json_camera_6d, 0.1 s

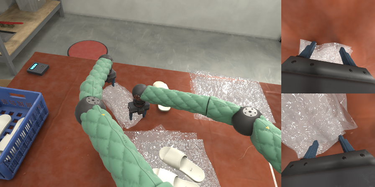R -19 133 1247, -9 67 74, 94 -18 28, 68. L -217 -41 1396, -7 69 72, 78 -41 47, 79. Camera 1004, 7 -69 -72
{"right": {"position": [-0.019, 0.133, 1.247], "rotation": [-0.321, -0.724, 0.611, 0.943, -0.180, 0.281], "gripper": 0.068}, "left": {"position": [-0.217, -0.041, 1.396], "rotation": [-0.621, -0.598, 0.507, 0.781, -0.415, 0.466], "gripper": 0.079}}

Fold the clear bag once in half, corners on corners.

{"right": {"position": [-0.023, 0.137, 1.248], "rotation": [-0.346, -0.717, 0.605, 0.934, -0.203, 0.294], "gripper": 0.072}, "left": {"position": [-0.219, -0.035, 1.401], "rotation": [-0.625, -0.600, 0.499, 0.776, -0.407, 0.482], "gripper": 0.080}}
